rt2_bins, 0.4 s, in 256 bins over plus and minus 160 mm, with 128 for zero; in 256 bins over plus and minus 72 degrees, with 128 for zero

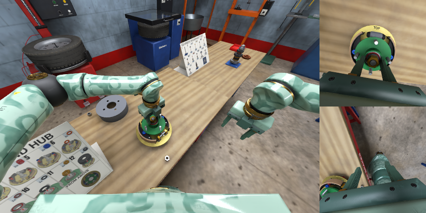R 337 -302 188, -1 0 -100, -72 -69 0, 68. L 425 33 139, 1 0 -100, 65 -76 0, 44. Base. Head 0 50. Camera 132 0 583, 64 0 -77, 0 -100 0

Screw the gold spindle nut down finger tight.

0 128 128 128 128 128 128 98 127 128 128 128 128 174 255 128 128 128 128 128
